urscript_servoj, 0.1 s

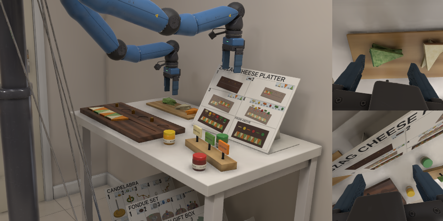R joints -15 64 40 0 -103 15, 717 -44 272, 0 0 -100, 0 -100 0, 94. L joints 20 36 60 0 -96 -12, 609 403 84, 0 0 -100, 13 -99 0, 85. Torso joints 782. Base. Camera -23 -1486 520, 30 92 -26, 95 -30 2
servoj([-0.2634, 1.1103, 0.6942, 0.0000, -1.8040, 0.2635]) # right
rq_move(0) # right
servoj([0.3427, 0.6206, 1.0514, 0.0042, -1.6691, -0.2151]) # left
rq_move(25) # left
set_torso([0.782])
set_base([0.000, 0.000, 0.0000])

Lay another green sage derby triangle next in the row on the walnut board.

servoj([-0.2635, 1.1113, 0.6920, -0.0001, -1.8029, 0.2636]) # right
servoj([0.3418, 0.6221, 1.0375, 0.0041, -1.6573, -0.1837]) # left
set_base([0.000, 0.000, 0.0003])
